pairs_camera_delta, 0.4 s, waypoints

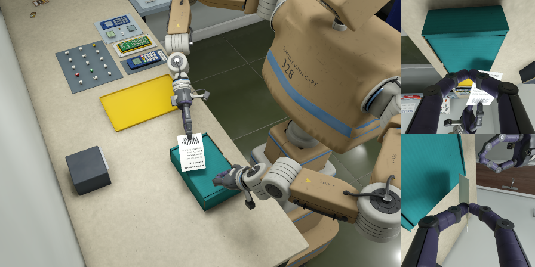R -35 7 1126, 16 97 -19, 11 -20 -97, 0, tips 0 -6 145, 0 6 146. L 66 124 1073, -34 4 94, -86 38 -33, 0, tips 0 8 146, 0 -5 147. Base. Camera 1053, 2 -63 -78

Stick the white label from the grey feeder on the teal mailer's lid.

R: position x=+42 y=+8 z=-8 rotation rx=+0.9 ry=-12.2 rz=-15.5 grip=+1 thumb thumb_x=+0 thumb_y=+6 thumb_z=-3 index index_x=+0 index_y=-11 index_z=-5 | L: position x=+1 y=+1 z=+0 grip=+1 thumb thumb_x=+0 thumb_y=-2 thumb_z=-1 index index_x=+0 index_y=+5 index_z=-2 | base forward=+1 left=+0 turn_left=+0.0
